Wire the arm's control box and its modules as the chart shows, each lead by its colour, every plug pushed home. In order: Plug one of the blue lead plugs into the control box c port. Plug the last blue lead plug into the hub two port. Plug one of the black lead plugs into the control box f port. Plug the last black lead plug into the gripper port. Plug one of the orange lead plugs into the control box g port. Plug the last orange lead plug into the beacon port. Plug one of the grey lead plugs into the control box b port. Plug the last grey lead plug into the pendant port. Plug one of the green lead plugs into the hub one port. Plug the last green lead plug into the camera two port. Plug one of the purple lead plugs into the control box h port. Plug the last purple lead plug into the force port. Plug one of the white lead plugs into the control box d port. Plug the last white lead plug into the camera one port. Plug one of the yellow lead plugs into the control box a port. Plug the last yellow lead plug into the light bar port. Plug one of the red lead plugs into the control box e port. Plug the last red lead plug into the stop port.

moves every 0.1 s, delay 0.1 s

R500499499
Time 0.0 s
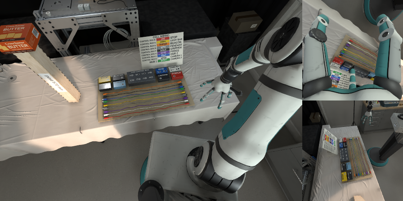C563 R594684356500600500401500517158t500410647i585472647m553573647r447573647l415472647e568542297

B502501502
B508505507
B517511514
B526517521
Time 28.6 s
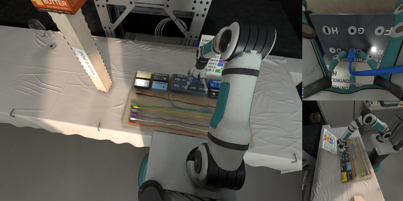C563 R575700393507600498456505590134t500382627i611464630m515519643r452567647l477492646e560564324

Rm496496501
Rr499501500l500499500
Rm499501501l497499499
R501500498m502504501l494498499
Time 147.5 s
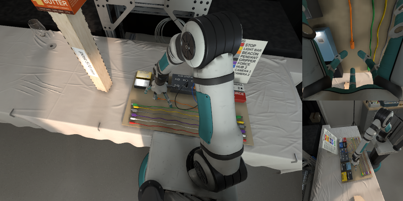C563 R510702365497600501407497463135t500382627i612464629m513518647r450569647l479493647e529553312

R500525499501504503500
R500515499
R500506499
hold
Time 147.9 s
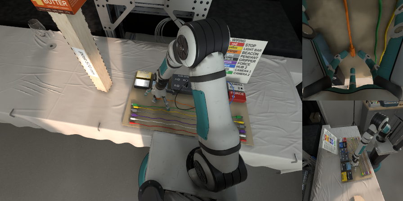C563 R509712365493600502405494468135t500382627i612464629m513518647r450569647l479493647e528559317

R501499499
Rm500500499
Rr501498500l506502500
Rm496494500r509487504
Rr509487504l506502500
Rr509487503l506502500
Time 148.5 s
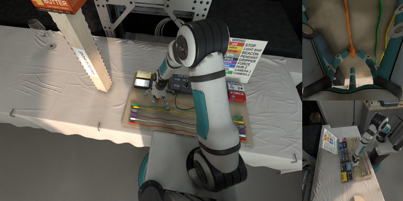C563 R509712365493600502405494468131t500382627i612464629m512517646r452566648l482494647e528559318

Rm496495500r510487502l506502500
Rm496495499r510487501l506502499
Rm496495499r510487500l506502499
Rm496495499r507490499l507503499
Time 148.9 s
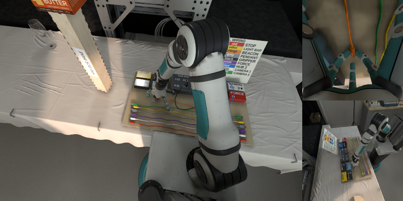C563 R509712365493600502405494468111t500382627i612464629m509512648r466547652l487496648e528559318

Rm496495499r505492499l508503498
Rm494494498r504494498l510504495
Rm492491495r504495498l508504495
Rm491490493r503496498l505504496
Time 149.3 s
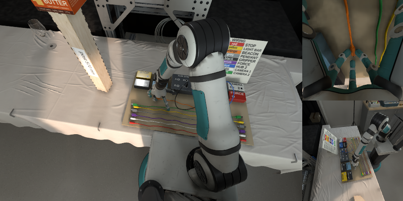C563 R509711365493600502405494468102t500382627i612464629m509511649r473537650l489496649e528559318

Rm491492494r503496498l503504497
Rm491491494r503496498l508505495
Rm491489492l513506493
Rm491489492
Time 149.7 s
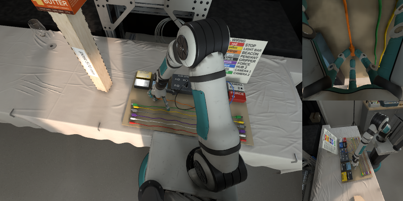C562 R509711365493600502405494468097t500382627i612464629m507510649r477532647l488495649e528559318

hold
Rl512506493
Rm490490492
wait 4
R501488499
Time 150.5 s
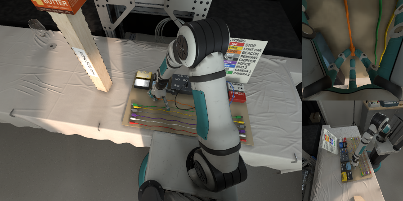C563 R509711365493600502405494468097t500382627i612464629m508509648r477531647l489495648e528559318

R498476500
R482469508500499499500
R465471515499498498500
R452479521499496497500
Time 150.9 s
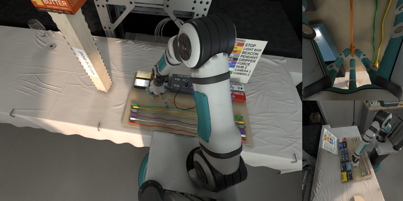C562 R501701369495600502406496467097t500382627i612464629m508509648r477531647l489494648e526555313

R448487523499496497500
R447491524499496498500
R447491524500496498500
R447491524500496498500
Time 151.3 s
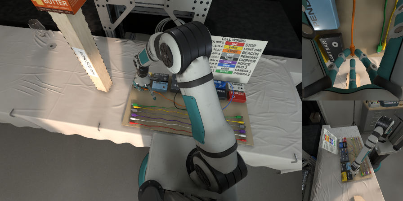C563 R482697378499600500408499462097t500382627i612464629m508509648r477531647l489494648e518560314

R449492524500496497500
R463501526500496498500
R480509526500496498500
R500513520
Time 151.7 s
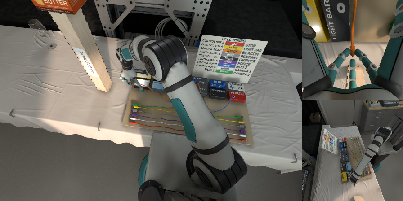C563 R464696389503600499410502456097t500382627i612464629m508509648r477531647l489494648e508572318

R511513511
R512510503
R505508499
R500507499
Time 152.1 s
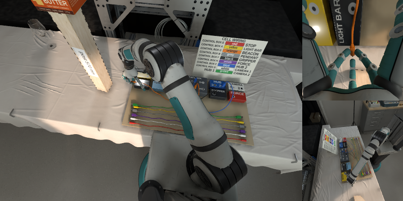C563 R466702393504600499411503455097t500382627i612464629m508509648r477531647l489494648e507579322

R499506499
R500505499
R500505499
R501505499
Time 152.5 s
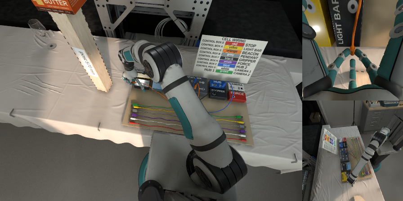C563 R466704393504600500411503455096t500382627i612464629m508509648r477531647l489493648e507581323

R502505498
R502504498
hold
hold
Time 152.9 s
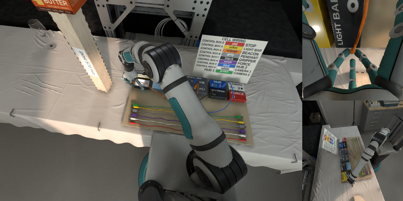C563 R466705393503600500411503455097t500382627i612464629m507510648r477531647l489493648e507582323

hold
hold
Rr504495502
hold
Rr504495501
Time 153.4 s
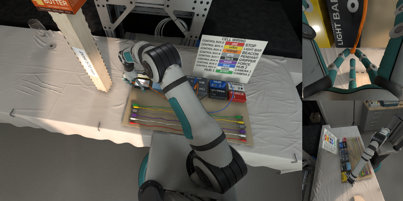C563 R466705393503600500411503455095t500382627i612464629m507510648r479529648l489493648e507582323

Rr504494501
Rr504494500
Rr505493499
Rr506492498
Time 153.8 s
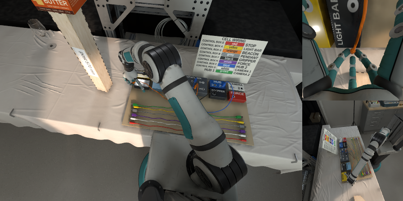C563 R466705393503600500411503455090t500382627i612464629m507510648r484523649l489493648e507582323

hold
hold
Rr503496499
hold
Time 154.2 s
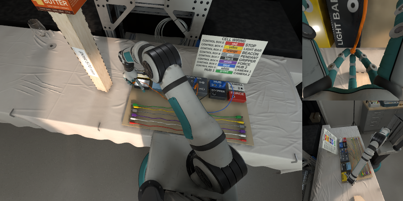C563 R466705393503600500411503455084t500382627i612464629m507510648r488516648l489493648e507582323

Rr504495498
Rr505493497
Rr506492496
Rr506491495
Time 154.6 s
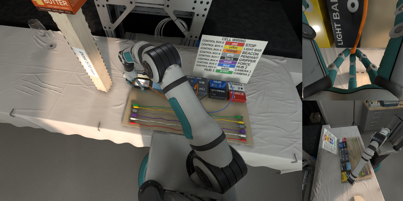C563 R466705393503600500411503455082t500382627i612464629m507510648r490513647l489493648e507582323

hold
hold
hold
R504501498
R504503498
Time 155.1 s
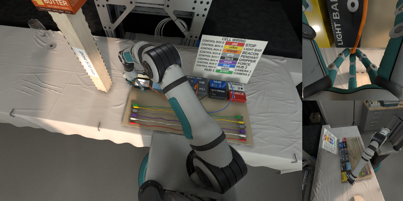C563 R465705393503600500411503455081t500382627i612464629m507510648r491513647l489493648e507582323

R506505498r499500500
R508505497r499501499
R507503498r498503500
R504500498m492488492r499503500l512506493
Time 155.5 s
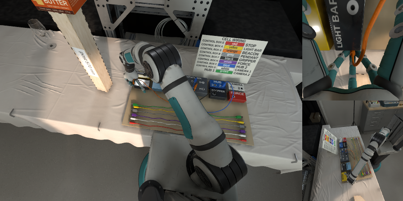C563 R467707393503600500411503455082t500382627i612464629m506511648r490513647l489494648e507582323

R500497499
R497495499r501500500
R498495499
R499497499
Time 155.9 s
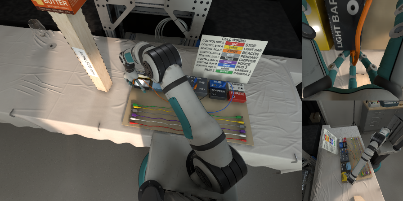C563 R466706393504600499411503455083t500382627i612464629m507510648r490515647l489493648e507582323

hold
hold
hold
hold
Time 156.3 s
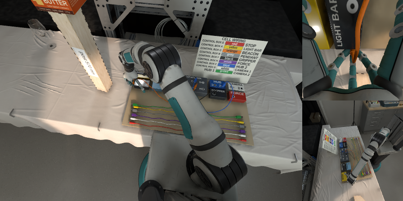C563 R466706393504600499411503455082t500382627i612464629m507509648r490514646l490492648e506582323

R501489499
R502477500
R504464500500503500500
R508455500499506499500
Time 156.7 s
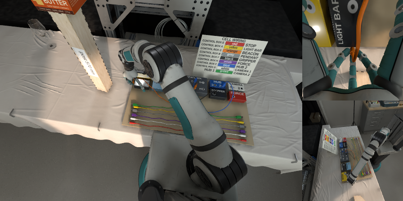C563 R466700393503600500410503456082t500382627i612464629m507509648r490514646l490492648e508577321

R512446501500509499500
R518442503500513499500
R532451505499523498500
R546465508497534496500
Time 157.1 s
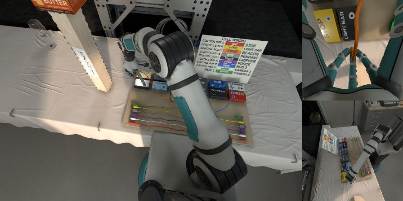C563 R471681394504600499405504468082t500382627i612464629m507509648r490514646l490492648e512567317

R555482511496541496500
R558493512497544496500
R560500511496546496500
R559504511496546497500
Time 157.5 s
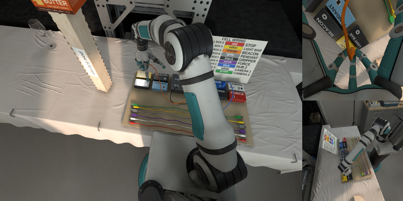C563 R492671398507599492403509523082t500382627i612464629m507509648r490514646l490492648e522563319

R556517511496542498500
R550530510496537499500
R539540507496529500500
R528541505498521500500
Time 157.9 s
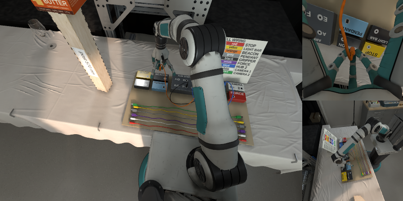C563 R515679403501598482435514575082t500382627i612464629m507509648r490514646l490492648e533568326

R518532502499513500500
R510520501500508500500
R505508500
hold
